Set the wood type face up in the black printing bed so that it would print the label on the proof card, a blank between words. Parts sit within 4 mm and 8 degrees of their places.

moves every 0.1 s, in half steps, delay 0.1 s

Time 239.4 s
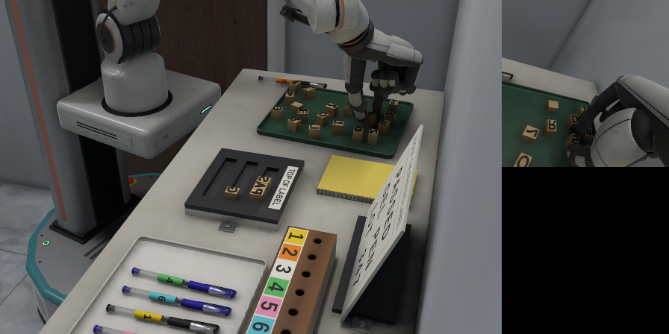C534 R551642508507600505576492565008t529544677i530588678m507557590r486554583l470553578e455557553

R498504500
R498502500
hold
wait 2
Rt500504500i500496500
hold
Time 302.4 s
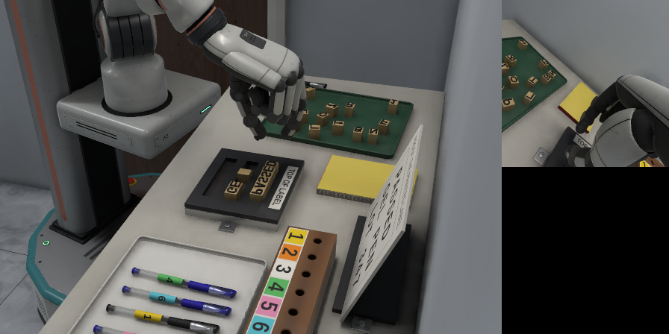C534 R505631473509600496598491483009t529541677i530586678m507557590r486554583l470554578e430545568

R560502580502490500500
R553506574502492500500
R543510561502494500500
R536514548502496500500
R524518533
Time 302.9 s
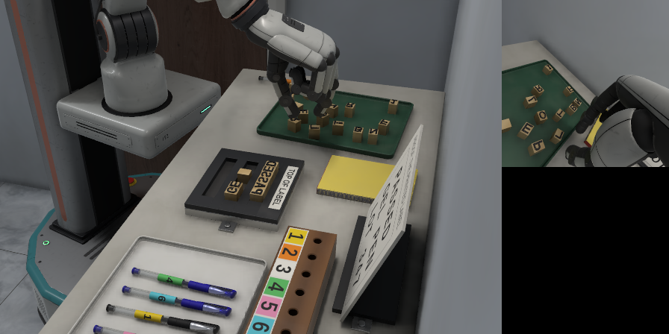C534 R519633492508600498599492491009t529541677i530586678m507557590r486554583l470554578e429544577

R512518519500498498500
R505512509
hold
R498500500502500500500
hold
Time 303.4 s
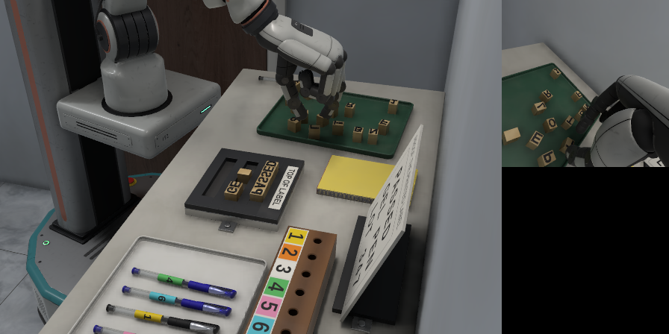C534 R522637496508600498599492492009t529541677i530586678m507557590r486554583l470554578e429544577

hold
Rt500502500i500502500
R500498500
Rt500502500
hold
hold
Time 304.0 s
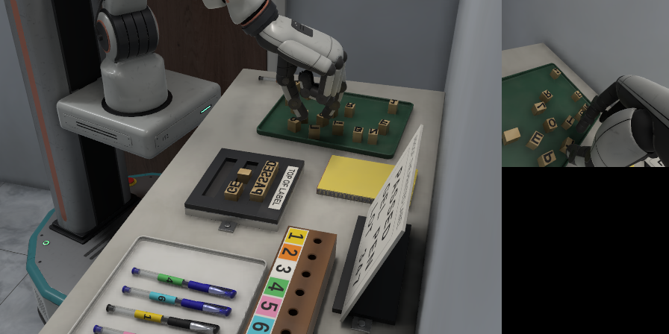C534 R522637496508600499599492492008t529544677i530588678m507557590r486554583l470554578e430544577

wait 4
R498512500
R500524500
R500526500
R498522500
R498516500
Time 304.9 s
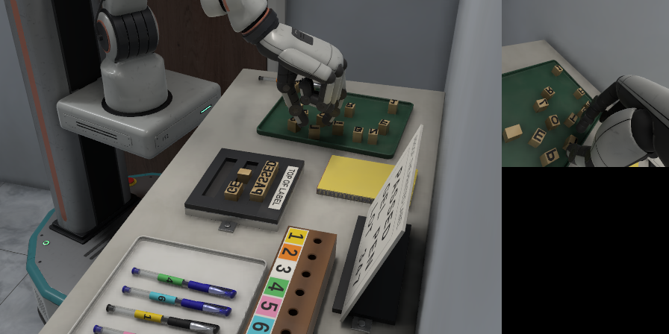C534 R522641496508600499599492492008t529544677i530588678m507557590r486554583l470554578e430544576

R500510500
hold
R498502502
hold
hold
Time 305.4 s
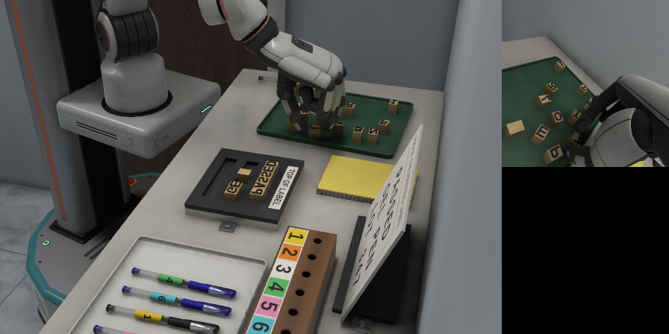C534 R522644496508600499599492492008t529544677i530588678m507557590r486554583l470554578e431544575

hold
Rt499504500i500496500
hold
Rt500503500
Rt500502500i500498500
Rt500503500i500497500
Rt500504500i500496499
Rt500505500i500495499
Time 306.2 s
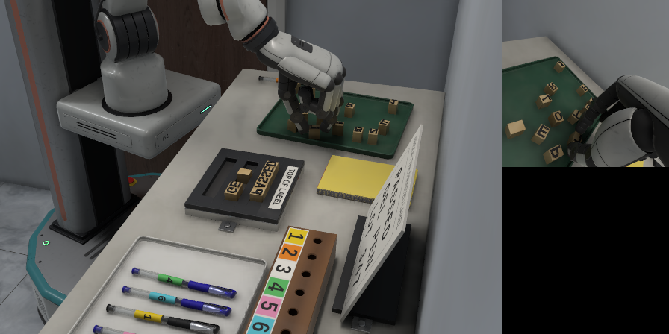C534 R522644496508600499599492492003t528547677i530585679m507557590r486554583l470554578e431544575

Rt501505499i500495498
Rt502505498i499494498
hold
hold
hold
R500482500
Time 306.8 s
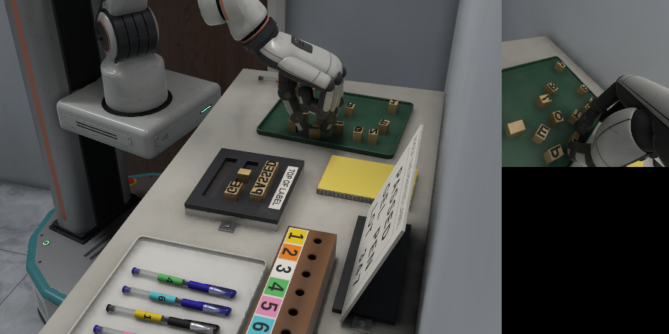C534 R522644496508600499599492492003t530547677i529584678m507557590r486554583l470554578e431544575

R498464498
R489448489500502500500
R477442474500504500500
R460450448500506500500
R441464426502510502500
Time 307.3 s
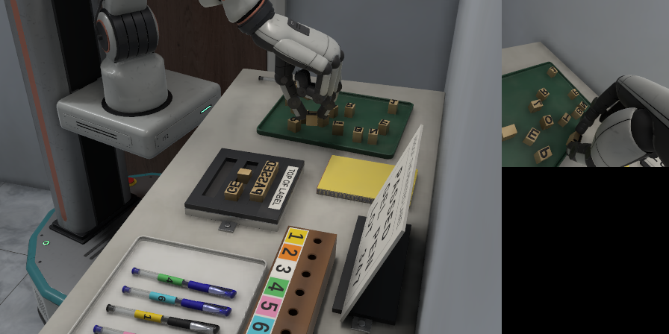C534 R520634493508600498599492490003t530547677i529584678m507557590r486554583l470554578e429544577

R432482415502512502500
R429494412500512502500
R429500410500512502500
R432504413500512502500
R434508419500512502500
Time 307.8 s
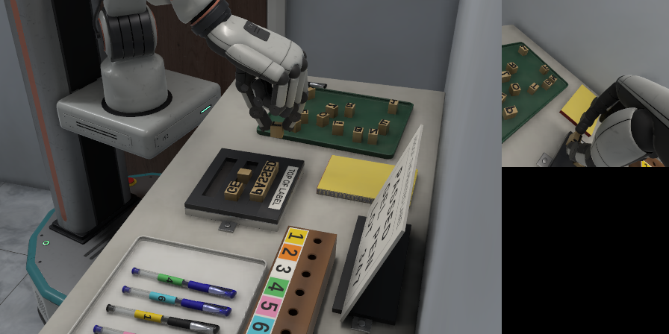C534 R502629470508600499598492480003t530547677i529584678m507557590r486554583l470554578e430545568

R444514430498510502500
R458526448498506502500
R474534467498504502500
R488534485
R498526498
